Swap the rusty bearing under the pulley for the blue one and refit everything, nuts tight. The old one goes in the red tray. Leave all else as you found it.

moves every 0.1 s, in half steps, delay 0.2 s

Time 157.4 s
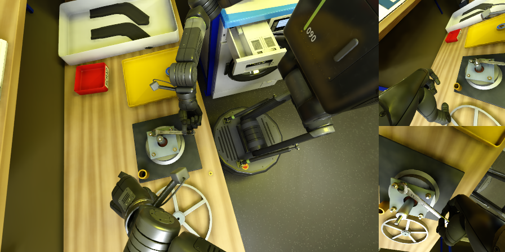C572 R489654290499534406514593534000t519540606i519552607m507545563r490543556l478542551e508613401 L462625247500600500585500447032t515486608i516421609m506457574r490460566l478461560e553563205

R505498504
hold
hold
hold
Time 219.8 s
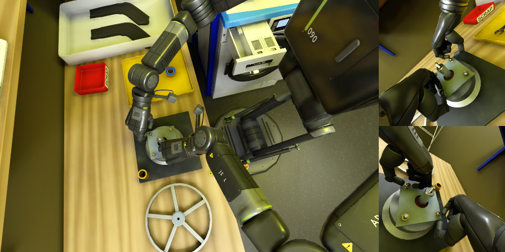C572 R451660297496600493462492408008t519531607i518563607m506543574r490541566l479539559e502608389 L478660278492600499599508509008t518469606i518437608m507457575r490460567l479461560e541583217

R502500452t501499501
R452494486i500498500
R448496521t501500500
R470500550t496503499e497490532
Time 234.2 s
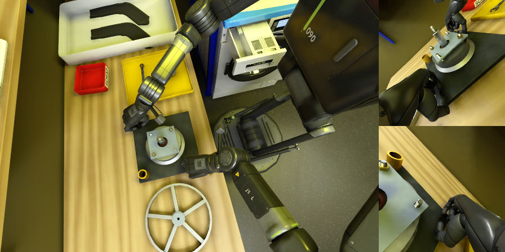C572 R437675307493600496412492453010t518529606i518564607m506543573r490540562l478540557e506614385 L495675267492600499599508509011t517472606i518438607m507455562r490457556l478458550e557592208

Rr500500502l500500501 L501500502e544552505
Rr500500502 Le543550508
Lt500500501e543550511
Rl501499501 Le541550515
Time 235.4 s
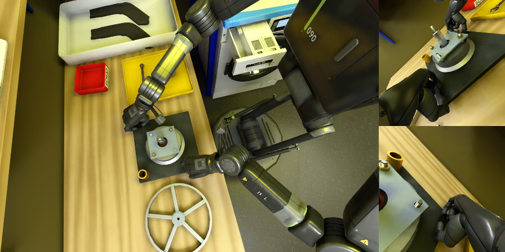C572 R437674307493600496412492453010t518529606i518564607m506543574r490540566l479539559e506614384 L495674267492600499599508509009t517471606i518438607m507455562r490457556l478458550e581621215

R503432500e483474517 L497424502500502500500m500502507r500502506l500501504
R508428501500502500500e485476516 L491420504500508500500m500501507r500501504l500501503
R520436497500504500500 L482432506500514500500m500500506r500501506l501501505
R535448497500506500500 L472454506500520500500t500500501r500501505l501501504
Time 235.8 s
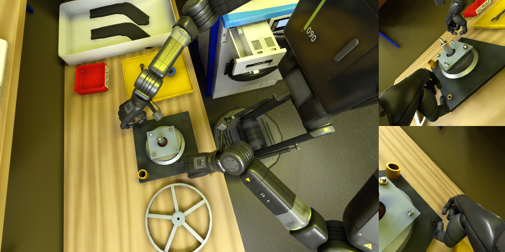C572 R437665307493600496412492453010t518529606i518564607m506543574r490540566l479539559e504611387 L495664267492600499599508509009t517471606i518436607m507457568r490458559l478460553e580619214

R551462492500508500500 L463476507500526500500l501500504
R564480490500510500500 L454492509500532500500r500500502
R576490486500510500500 L447496512500536500500l500500501
R588498485502512499500 L442496513500538500500
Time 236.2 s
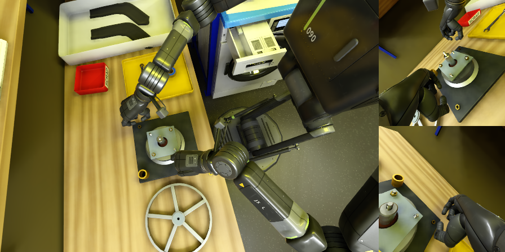C572 R445654305493600496410492457010t518529606i518564607m506543574r490540566l479539559e503609390 L488655269492600500599508493009t517471607i518436608m507457574r490460565l479461559e575615212

R594498483502514499500e516524491 L439496515500540500500
R591500482500514500500e515522486 L440496512501542502500
R576498486500512500500 L440498512501542502500
R557498490500508500500 L438496511498540501500
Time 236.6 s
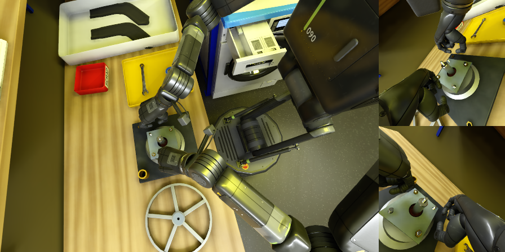C572 R462654302492600497407492465010t518529606i518564607m506543574r490540566l479539559e506614390 L476654271493600502594507467009t517471607i518436608m507457574r490460566l479461559e566611213

R538498494502506499500 L440496512498540501500
R519500499 L445496513500538500500
R508498501 L454498512501532502500
R504498502 L467498509501524502500
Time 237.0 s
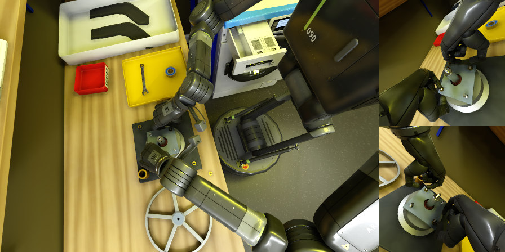C572 R472654300492600498405492471010t518529606i518564607m506543574r490540566l479539559e509618387 L464654273494600504581508442009t517471607i518436608m507457574r490460566l479461559e555606217

L479498505498516501500
L490496503498508501500
L497496502
hold
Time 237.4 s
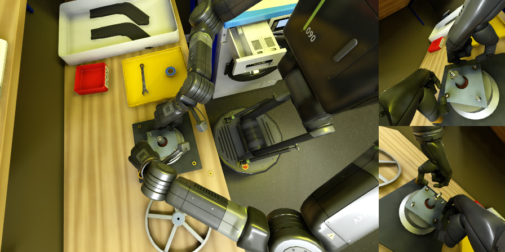C572 R473654300492600498405492471010t518529606i518564607m506543574r490540566l479539559e509618387 L458654275494600505571508431009t517471607i518436608m507457574r490460566l479461559e547605222

L503498500500500500500
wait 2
R500510500t499501500 L503510500t500499500i500501500
R502522499t500502500i500499500 L503522500
R503532498t500506498i500495498m500500498r500500498l500500498 L503530500
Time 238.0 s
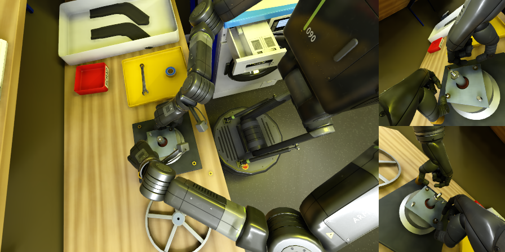C572 R473654300492600498405492470010t518529606i518564607m506543574r490540566l479539559e509618387 L457654275494600505570508430009t517471607i518436608m507457574r490460566l479461559e547605223

R502530496t500502499i500498499m500501500r500500499l501500500 L499526498
R496518481t500499501i500501501m500500501r500500501l500500501 L483516497
R488504474r500500501 L473504500
R480500503 L494498522
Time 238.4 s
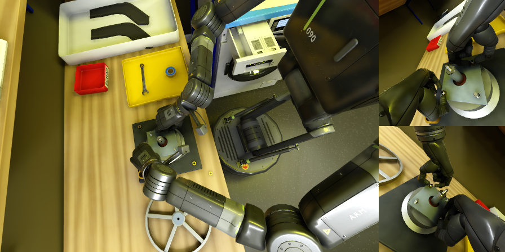C572 R473660299493600498405492470005t518533605i518561606m507544573r490540565l479539559e511620386 L457660274494600505571508430008t517470607i518437608m507457574r490460566l479461559e547607224

R479502543t501498502 L527498540
R503502555e504498552 L548498524t502498499
R532502546t495499501e509504538 L549498499t506498499
R544502509t489497501e509510498 L511496462t504498499
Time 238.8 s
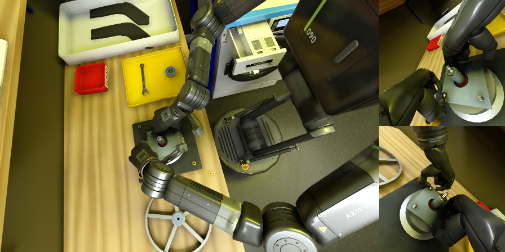C572 R470660298493600497405492470007t526531606i518563608m507543574r490540566l479539560e510620385 L457660276494600505571508430010t512471607i518437608m507457574r490460566l479461559e546607226

R534498462t493499499e503510458 L475496453t501499500
R498498447t498500499e494498448 L453498473
R471500454i501495498 L456500505t499500500
R458498507 L495500544
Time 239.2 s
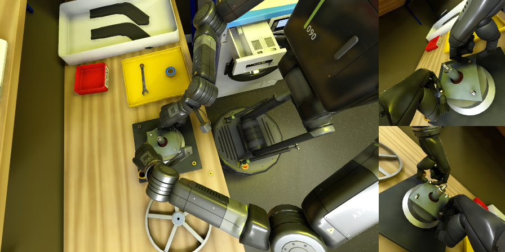C572 R475660302492600498404492472010t517530607i517567609m507543574r490540566l479539560e512621387 L459660274494600505570508429008t518469606i518435608m507457574r490460566l479461559e548607223

R470494550i500499500 L530496555e506502495
R505496561t500501500 L552494526
R533502548 L550498498
R540502507t490502499 L514498465t506499499
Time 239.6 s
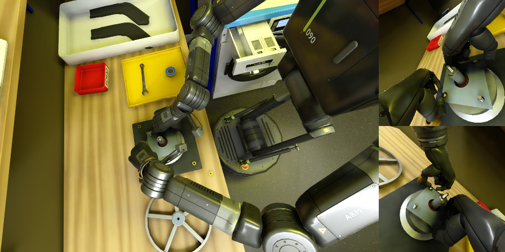C572 R470660298493600497405492470009t526529607i518563608m507543574r490540566l479539560e510619385 L457660275494600505571508430008t510470607i518437608m507457574r490460566l479461559e546607226

R534498455 L473498450t502500500
R497498445t499500500e492496446 L451498474
R473500450e485488464 L453500500t499500500
R456500505e487486510 L494500542
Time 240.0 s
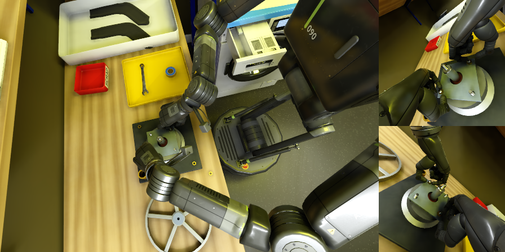C572 R475660300492600498404492472009t517531606i517567610m507543574r490540566l479539560e512621387 L458660272494600505570508429008t518469606i518436608m507457574r490460566l479461559e548607223

R471496549e495490546 L531496552
R507494560 L552494526
R535502547 L552496499
R544504509 L513496463t504499500
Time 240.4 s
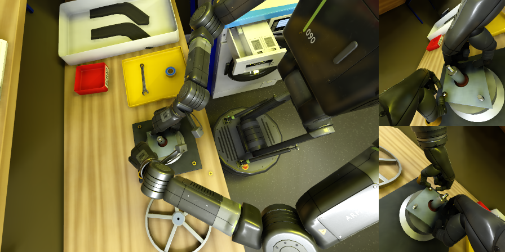C572 R470660297493600498405492470007t523531606i518563608m507543574r490540566l479539560e510619385 L455660275494600505571508430008t512470606i518437608m507457574r490460566l479461559e545606225

R532500466t493498500 L473498453t501500500
R499500448t499499500 L451498474
R470500460499498498500 L455500503
R457498509e487484512 L495500544
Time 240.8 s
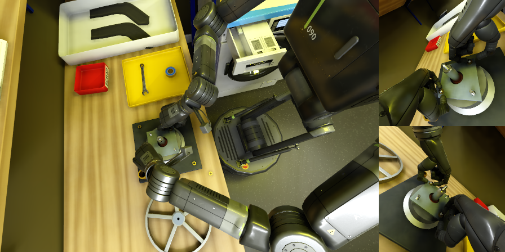C572 R476660299492600498405492471010t517531606i517568609m507543574r490540566l479539560e512621387 L457660272494600505570508429008t518469606i518436608m507457574r490460566l479461559e548607223

R471494549e490486547 L529496553
R506496558 L550496528
R532500546t495501500 L552498499e534500465
R542502509 L513496463t505499499e517492475
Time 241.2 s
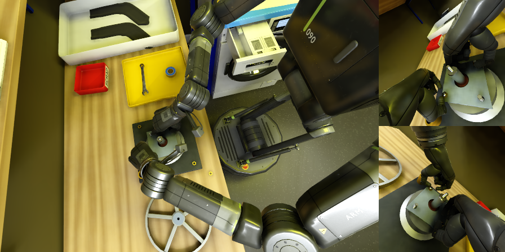C572 R470660298493600497405492470008t526530607i518563608m507543574r490540566l479539560e510619386 L457660275494600505571508430009t511470607i518437608m507457574r490460566l479461559e546606226

R533498461t494500500 L473496450t501499500e490488500
R500500446t498500499 L451498474
R472500456 L455500503t499500500
R457500509 L493500545
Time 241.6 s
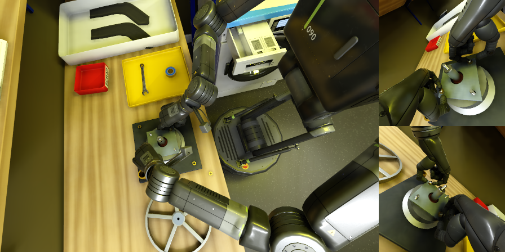C572 R476660299492600497404492472010t517531607i517567609m507543574r490540566l479539560e512621387 L457660272494600505570508429008t518469606i518436608m507457574r490460566l479461559e548606222

R470494550 L530498555
R504496559 L552496526
R532502546t495501501e507506537 L552498499
R540502507e505508496 L513496463t505499500
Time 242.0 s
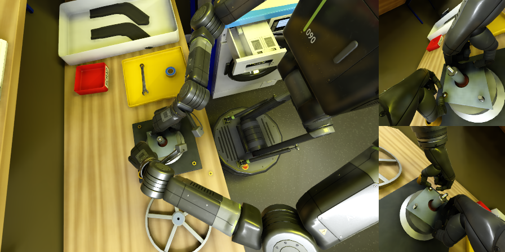C572 R470660298493600497405492470008t526530606i518563608m507543574r490540566l479539560e510620385 L457660275494600505571508430009t511470607i518437608m507457574r490460566l479461559e545606225

R533498458t496500500e501506454 L472498451t501500500
R500500446t499500500 L451498474
R474502455 L454500502
R458500507 L495500544
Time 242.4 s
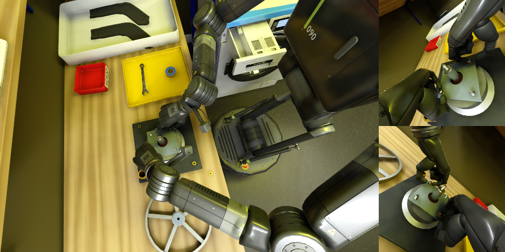C572 R476660300492600497404491472010t517531607i517567609m507543574r490540566l479539560e512621387 L457660272494600505570508429008t518470607i518436608m507457574r490460566l479461559e548606222

R470494550 L530496555
R505494561 L552494526
R533500548 L552498499t506499500e532498466
R540504507t492500499 L510498463t504499499
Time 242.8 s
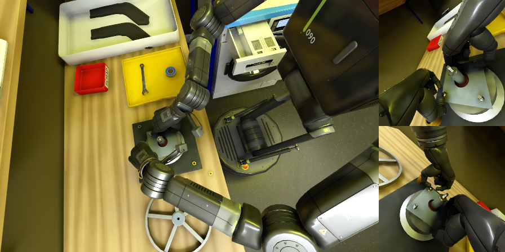C572 R470659298493600497405492470008t525530607i518563608m507543574r490540566l479539560e510620385 L457660275494600505571508430009t512470607i518437608m507457574r490460566l479461559e545606225

R535500459t496500499e501506457 L474498452t501499500
R504500462t499500500 L471498477
R487500480 L486500505
R484502505i501495498 L502498523
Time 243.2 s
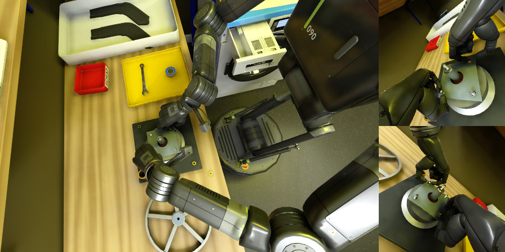C572 R475660300492600497404491472010t518531606i517567609m507543574r490540566l479539560e512621388 L458660272494600505570508429008t518469607i518436608m507457574r490460566l479461559e548605222

R492496509i500499499
L505496506
hold
hold
